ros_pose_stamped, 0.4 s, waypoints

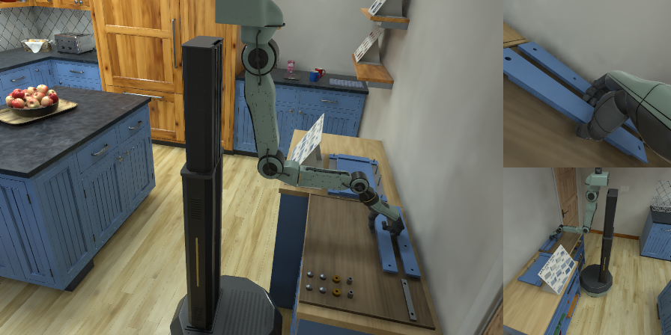R 635 -13 37, 9 -1 -100, 99 -8 9, 57, tips 19 18 149, 31 94 150, 8 94 150, -13 48 80. Base. Camera 179 -1194 912, -8 87 -48, 99 12 6
pose: {position: {x: 0.6346, y: -0.0130, z: 0.0367}, orientation: {x: 0.736, y: 0.676, z: 0.028, w: 0.034}}
gripper: {position: 0.0571}
thumb: {thumb_x: 0.0195, thumb_y: 0.0181, thumb_z: 0.1485}
index: {index_x: 0.0308, index_y: 0.0942, index_z: 0.1502}
middle: {middle_x: 0.0080, middle_y: 0.0942, middle_z: 0.1499}
ring: {ring_x: -0.0134, ring_y: 0.0481, ring_z: 0.0796}
base: {forward: 0.0000, left: 0.0000, turn_left: 0.000}

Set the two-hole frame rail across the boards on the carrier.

pose: {position: {x: 0.6398, y: -0.0132, z: 0.0341}, orientation: {x: 0.736, y: 0.676, z: 0.028, w: 0.034}}
gripper: {position: 0.0565}
thumb: {thumb_x: 0.0195, thumb_y: 0.0181, thumb_z: 0.1486}
index: {index_x: 0.0308, index_y: 0.0935, index_z: 0.1502}
middle: {middle_x: 0.0080, middle_y: 0.0942, middle_z: 0.1498}
ring: {ring_x: -0.0134, ring_y: 0.0481, ring_z: 0.0798}
